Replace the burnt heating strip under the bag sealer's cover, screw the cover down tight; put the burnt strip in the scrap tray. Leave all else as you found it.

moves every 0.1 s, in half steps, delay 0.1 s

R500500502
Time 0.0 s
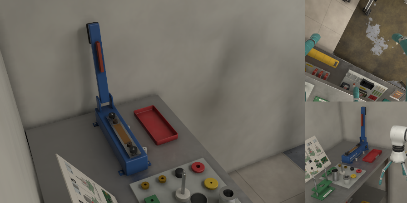C535 R676668452500600500542500409175t500404700i583548700m417548700e658609542

R491502518500522500500t500506500i495497500m505497500
R476502539500556500500t500512500i490494500m510494500
R459504568500588500500t500512500i490494500m510494500
R446504589500604500500t500511500i491495500m509495500e478474591
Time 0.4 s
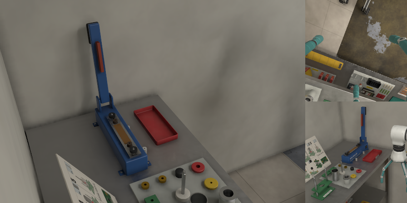C535 R674669455500600500526500403161t500413700i575543700m425543700e657608544

R437506607500610500500t500511500i490495500m510495500e477474609
R430508617500610500500t500511500i490495500m509495500e480474619
R426508623500612500500t500511500i491495500m509495500
R426508625500612500500t500511500i491494500m509494500
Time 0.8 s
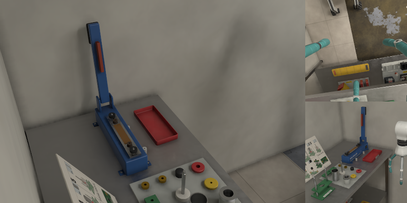C535 R664670472499600500465500406133t500428700i563537700m437537700e653604561

R426508625500612498500t500511500i491494500m509494500
R426508625500610498500t500511500i490494500m510494500e502492622
R426508625500610500500t500511500i490494500m510495500e508494621
R426508623500610500500t500511500i490494500m510495500e514494615
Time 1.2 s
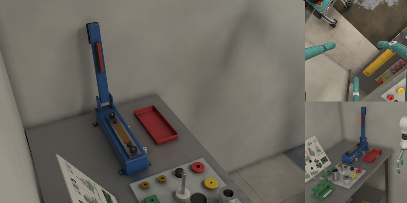C535 R652671493500600499416500446105t500442700i551529700m449529700e651603583

R426508623502612500500t500512500i490494500m510494500e519498611
R426510625502612500500t500512500i490494500m510494500e521504607
R426508625502612500500t500512500i490494500m510494500e523508601
R426508625500610500500t500512500i489494500m510494500e525512597
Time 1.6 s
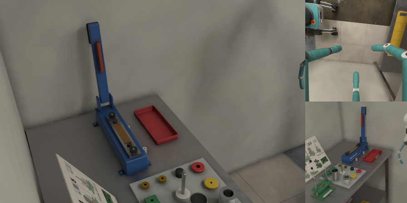C535 R640672513500600500400500507075t500458700i538522700m461522700e654603602

R426508625500610500500t500512500i489494500m511494500e528516593
R424508622500612500500t500513500i489494500m511494500e530518590
R426510621502612500500t500506500i490495500m511494500e528520579
R428508617502612500500t500504500i495497500m505497500e529518571
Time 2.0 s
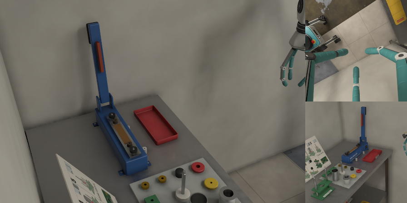C535 R627674533500600499424501565043t500474700i525514700m475515700e659605618

R437508605502610500500t500503499i498499499m502499499
R444506591502610500500t500502500i499499500m501499500
R461506564502588500500
R476504535502554500500
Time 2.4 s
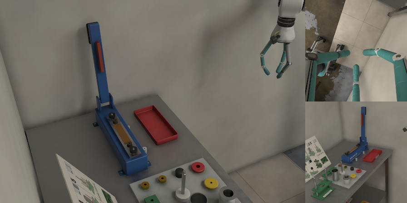C535 R617675551501600500477501597035t500477700i521512699m479512699e663608629

hold
hold
R500500498500502502500
hold
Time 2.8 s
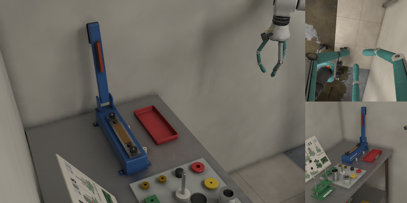C535 R615675554501600500493500600034t500477700i520512700m479512700e664609631

hold
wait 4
R500502496
hold
hold
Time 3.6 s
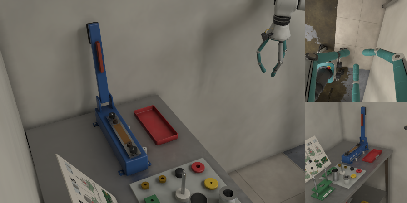C535 R616675554500600500493500600034t500477700i520512700m479512700e664609632

hold
hold
B504500500
B512500500
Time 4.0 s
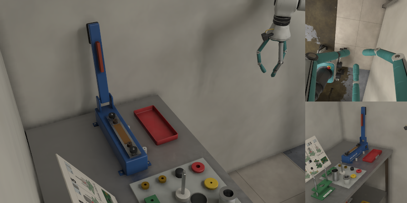C535 R616675554500600500493500600034t500477700i520512700m479512700e664609631

B520501500
R494502496 B528501500
B535501500
B542501499
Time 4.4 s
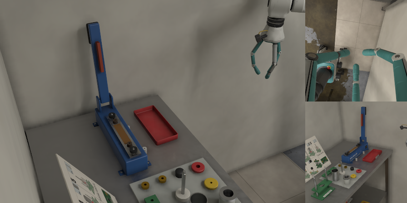C535 R607675549500600499493500600034t500477700i520512700m479512700e657610628

B548501499
B554501500
B560502500
R504500508500500500500 B563502500
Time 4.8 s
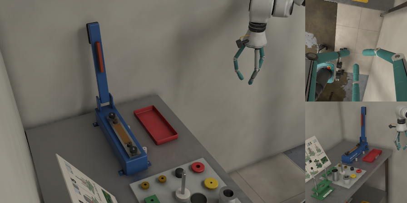C535 R587675539500600500493500600034t500477700i520512700m479512700e639609619

B566501500
B569501500
B571501500
B571502500
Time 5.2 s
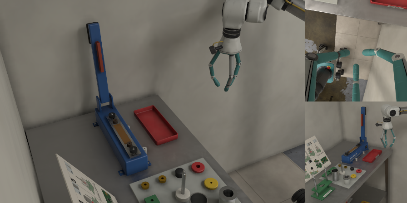C535 R561675526500600500493500600034t500477700i520512700m479512700e614610607

B571502500
B571502499
B570502499
R502502502 B567502500
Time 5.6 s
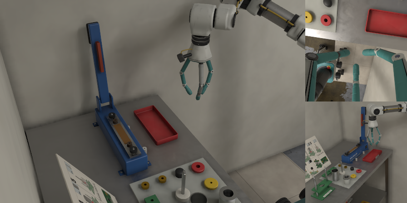C535 R534675513500600500493500600034t500477700i520512700m479512700e587610594

B563502500
B559501500
B554501500
B548501500
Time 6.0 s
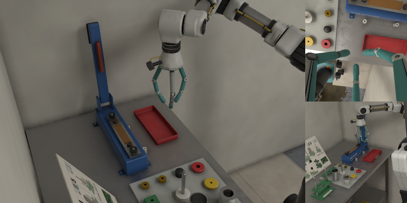C535 R510675501500600500493500600034t500477700i520512700m479512700e562610581

B542501500
B535501500
B528501500
B521501500
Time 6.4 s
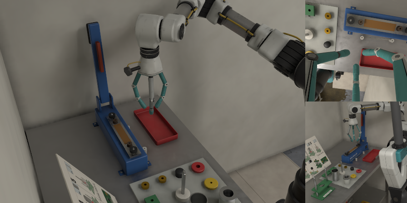C535 R494675493500600500493500600034t500477700i520512700m479512700e545610573

B513501500
hold
hold
hold
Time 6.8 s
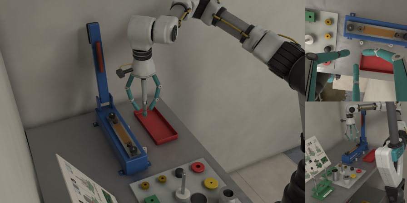C535 R490675491500600500493500600034t500477700i520512700m479512700e540610570

hold
hold
R496514496
R491528488
